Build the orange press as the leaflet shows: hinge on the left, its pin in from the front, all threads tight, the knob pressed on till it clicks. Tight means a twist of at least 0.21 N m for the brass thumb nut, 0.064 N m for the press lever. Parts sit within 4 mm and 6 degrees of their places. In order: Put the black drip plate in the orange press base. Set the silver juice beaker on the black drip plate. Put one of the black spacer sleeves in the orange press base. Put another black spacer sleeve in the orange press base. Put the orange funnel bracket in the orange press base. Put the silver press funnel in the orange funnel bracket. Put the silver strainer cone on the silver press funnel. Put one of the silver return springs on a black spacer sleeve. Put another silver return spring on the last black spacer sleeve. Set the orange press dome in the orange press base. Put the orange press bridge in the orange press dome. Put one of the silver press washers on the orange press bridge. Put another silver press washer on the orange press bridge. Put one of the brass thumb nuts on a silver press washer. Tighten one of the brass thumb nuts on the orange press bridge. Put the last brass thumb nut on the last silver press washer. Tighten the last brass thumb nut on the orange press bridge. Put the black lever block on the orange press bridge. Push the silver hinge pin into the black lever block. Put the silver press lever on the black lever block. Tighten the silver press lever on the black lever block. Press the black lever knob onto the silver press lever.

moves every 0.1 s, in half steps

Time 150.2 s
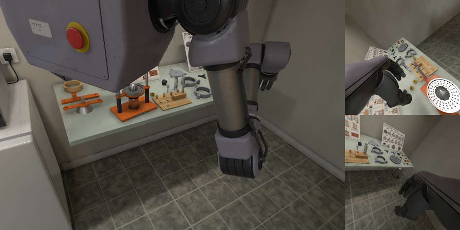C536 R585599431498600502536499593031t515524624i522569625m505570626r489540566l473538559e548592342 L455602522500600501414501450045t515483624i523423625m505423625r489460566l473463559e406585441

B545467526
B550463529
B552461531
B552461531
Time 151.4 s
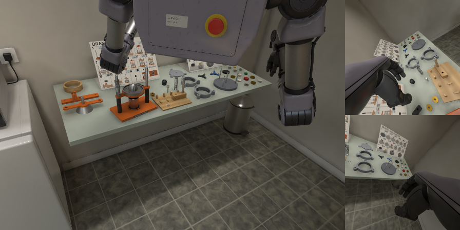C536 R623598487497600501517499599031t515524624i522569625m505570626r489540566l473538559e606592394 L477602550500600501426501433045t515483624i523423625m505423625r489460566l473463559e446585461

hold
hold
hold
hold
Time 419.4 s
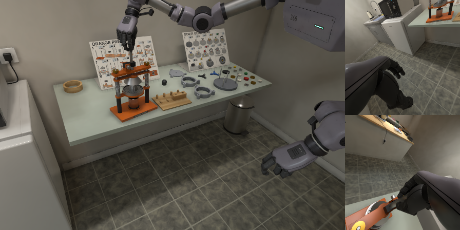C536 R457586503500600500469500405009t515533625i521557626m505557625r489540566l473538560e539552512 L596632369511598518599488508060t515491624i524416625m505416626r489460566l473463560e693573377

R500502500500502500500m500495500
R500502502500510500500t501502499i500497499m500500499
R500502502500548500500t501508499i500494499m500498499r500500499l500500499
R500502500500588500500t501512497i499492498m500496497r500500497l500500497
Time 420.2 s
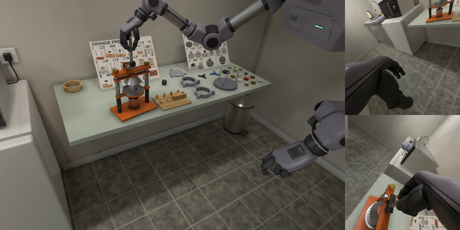C536 R457586503501600500405501470006t514534624i521554626m505555625r489540562l473538557e552571507 L596632369511598518599487508060t515491624i524416625m505416626r489460566l473463560e693573377

R500500500502610500500r500500497l500500498
R498500500502610500500r500501497l500500498
R498500500502610500500l500501498
R500500500502610500500r500501497l500501498
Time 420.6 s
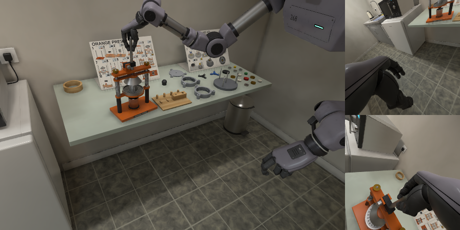C536 R457586503500600499413501549006t514534624i521554626m505555625r488541558l473538554e552572490 L596632369511598518599487508060t515491624i524416625m505416626r489460566l473463560e693573378

R500500500502612498500
R500500500502610498500t502514495m500494497r500501498l500501498
R500500498502604498500
R500500500502600498500
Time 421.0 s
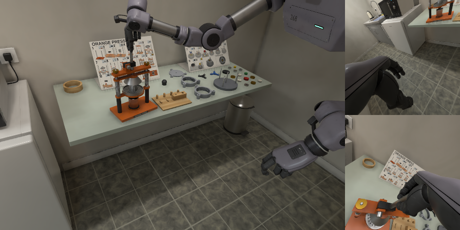C536 R457586503500600499475501597006t514534624i521554626m505555625r488542556l472539552e542559481 L596632369511598518599488508060t515491624i524416625m505416626r489460566l473463560e693573378

R500500500502568498500
R502498500502530500500
hold
hold
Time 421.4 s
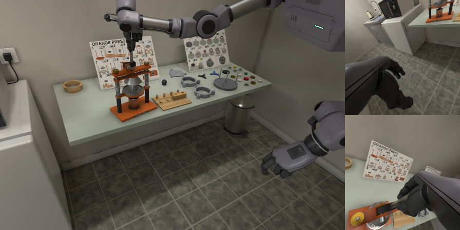C536 R457586503500600500505500600006t514534624i521554626m505555625r488542556l472539551e537549479 L596632369511598518599487508060t515491624i524416625m505416626r489460566l473463560e693573377

Rt502513496r500501500l500501500
R500500500500498498500t501506499i500497499m500497499
R500500500500496498500t500499500i500501500m500501500r500499500l500499500
R500500500500490500500r500499500l500499500
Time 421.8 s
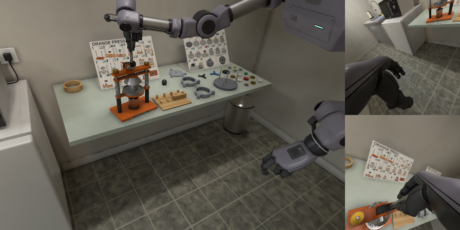C536 R457586503500600500503500600009t514532624i521555626m505556625r488542556l472539551e537549479 L596632369511598518599488508060t515491624i524416625m505416626r489460566l473463560e693573377

R500500500500454500500i500501500m500501500
R500500498500416500500t500499500i500501500m500501500
R502502500500398500500t500498500i500502500m500502500
R500502500500394500500t500495500i501506500m500507500r500500502l500500501
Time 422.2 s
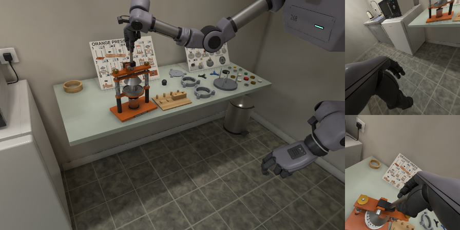C536 R457586503500600500454500589011t514531624i521557626m505557625r488542556l473539551e546564482 L596632369511598518599487508060t515491624i524416625m505416626r489460566l473463560e693573377

R500500500500394500500i501510499r500499505l500499504
R500500500498394500500t500498500i501506499r500498506l500499505
R500500500498392500500t501501500r500498506l500499505
R500498500498394500500t501502500i500499500r500499505l500499504
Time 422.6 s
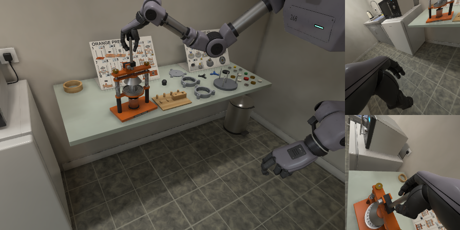C536 R457586503501600501402501520021t515528624i522565625m505563625r489540563l473538557e553573494 L596632369511598518599487508060t515491624i524416625m505416626r489460566l473463560e693573377

R500498500498394500500r500500504l500500503
R500500500498394500500t500501500l500500502
R500500500498396500500t500501500
R500500500496392500500
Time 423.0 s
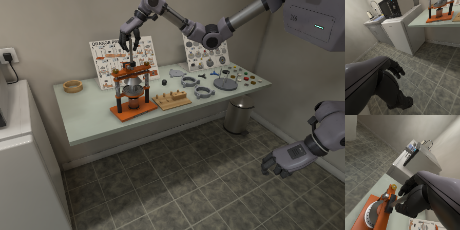C536 R457586503500600502417501445019t515530624i522564625m505564625r489540566l473538559e551569509 L596632369511598518599488508060t515491624i524416625m505416626r489460566l473463560e693573377

R500498502496396498500
R500498504496400498500
R500498502496422500500
R502498500498452500500
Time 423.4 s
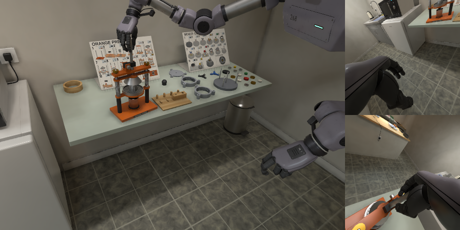C536 R457586503500600500466500406019t515530624i522564625m505564625r489540566l473538559e541554512 L596632369511598518599488508060t515491624i524416625m505416626r489460566l473463560e693573377

R502500498500478498500
hold
R500498500500500500500
hold
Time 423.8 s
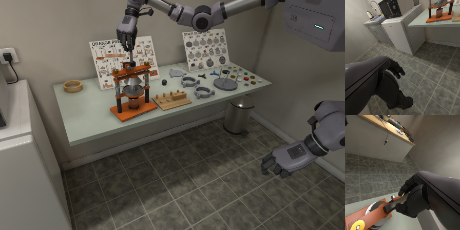C536 R457586503500600500472500404019t515530624i522564625m505564625r489540566l473538559e538551511 L596632369511598518599488508060t515491624i524416625m505416626r489460566l473463560e693573377

hold
hold
hold
R500502502
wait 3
R500500500500502500500t500503500i500497500m500496500
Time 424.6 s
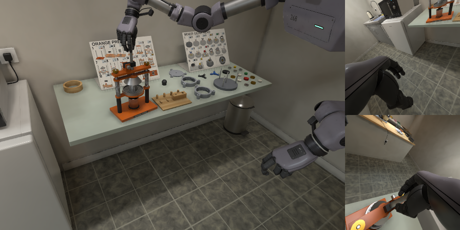C536 R457586503500600500472500404019t515530624i522564625m505563625r489540566l473538559e538551512 L596632369511598518599488508060t515491624i524416625m505416626r489460566l473463560e693573377

Rt500504500i500496500m500495500
R500500500500502500500t500504500i500495500m500495500
R500500500500502500500t500504500i500495500m500494500
R500500500500504500500t500504500i500495500m500495500
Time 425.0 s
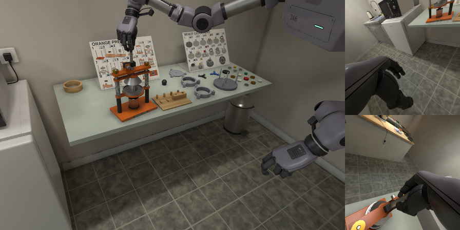C536 R457586503500600500470500405009t515534625i521559626m505557626r489540566l473538559e539551512 L596632369511598518599488508060t515491624i524416625m505416626r489460566l473463560e693573377

Rt500499500i500499500m500494500
R500502500500502500500t500505499i500497499m500497499
R500502500500510500500t501515495i499493497m500494496r500500498l500500499
R500502500500542500500t502522492i499491496m500492495r500500497l500500497
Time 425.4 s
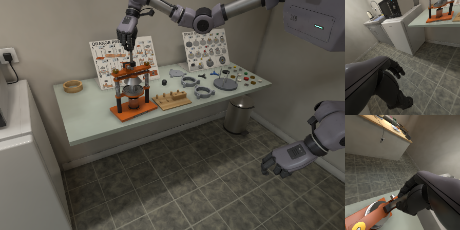C536 R457586503500600500463500407006t515535624i521557625m505554625r489540565l473538559e540553512 L596632369511598518599488508060t515491624i524416625m505416626r489460566l473463560e693573377

R500502500500576500500t502520493
R500500498500594500500t503521492i499489496m500491496r500500497
R498500498500596500500t503522491i499488496m500490495r500500497l500500498
R498500498500596502500t504525489i499486495m500489494l500500498
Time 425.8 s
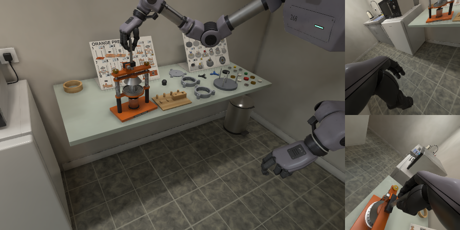C536 R457586503501600500413501451005t515536624i521557625m505554625r489540561l473538556e550567511 L596632369511598518599487508060t515491624i524416625m505416626r489460566l473463560e693573377

R498500500500598502500t504526489m500488494r500500497l500500498
R498500500500598500500l500501498
R498500500502598500500r500501497l500501498
R498500500502598500500
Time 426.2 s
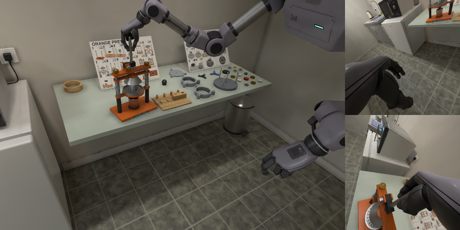C536 R457586503500600499401500511005t513536624i521557625m505555625r489540558l473538553e554574499 L596632369511598518599487508060t515491624i524416625m505416626r489460566l473463560e693573378

R500500498502598498500t506526489r500501498l500501498
R500500500502596498500
R498500500502598498500
R500500500502600498500t510526489m500487493r500501499l500501499
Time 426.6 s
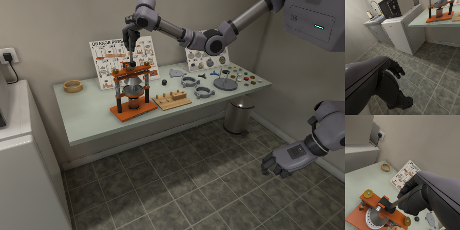C536 R457586503500600499439501580004t509536624i521555625m505556626r488541557l472539551e549569485 L596632369511598518599488508060t515491624i524416625m505416626r489460566l473463560e693573378

R500500500502590498500
R500500502504558500500t513526489i499490496m500486492r500502499
R500498502502522500500t515526489i499491496m500486492
Rt517527488
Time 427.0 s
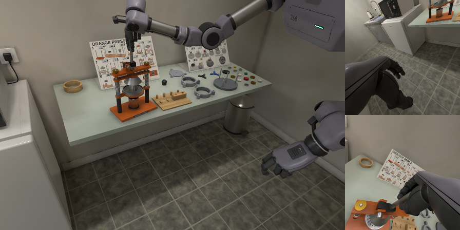C536 R457586503500600500470500595003t507537623i521553624m505555625r488543555l472540551e543560481 L596632369511598518599487508060t515491624i524416625m505416626r489460566l473463560e693573377

hold
R500498502500508500500
R500500502500538500500t518527488
R500500502500564500500
